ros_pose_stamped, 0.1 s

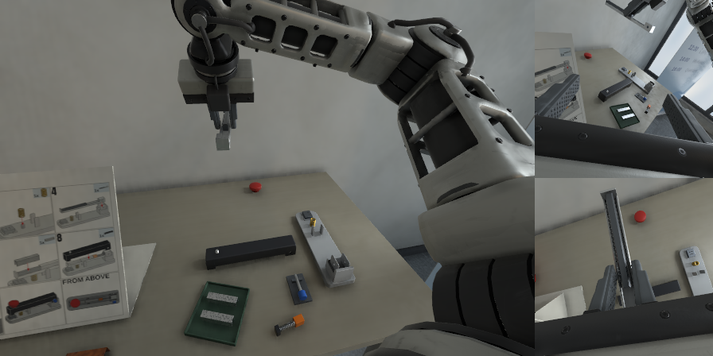R 493 -250 1083, 48 -29 -83, -52 -86 0, 21. L 426 118 1041, 11 -98 -19, -98 -14 17, 110. Base. Camera 111 -56 1207, 67 -53 -52, -62 -78 0
right_pose: {position: {x: 0.4934, y: -0.2505, z: 1.0827}, orientation: {x: 0.921, y: -0.257, z: 0.282, w: 0.078}}
right_gripper: {position: 0.0207}
left_pose: {position: {x: 0.4255, y: 0.1178, z: 1.0414}, orientation: {x: 0.616, y: -0.463, z: 0.437, w: 0.464}}
left_gripper: {position: 0.1100}
base: {forward: 0.0000, left: 0.0000, turn_left: 0.000}

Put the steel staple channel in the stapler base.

right_pose: {position: {x: 0.4926, y: -0.2499, z: 1.0837}, orientation: {x: 0.921, y: -0.257, z: 0.282, w: 0.079}}
right_gripper: {position: 0.0003}
left_pose: {position: {x: 0.4253, y: 0.1182, z: 1.0414}, orientation: {x: 0.616, y: -0.462, z: 0.437, w: 0.464}}
base: {forward: -0.0106, left: 0.0007, turn_left: -0.127}
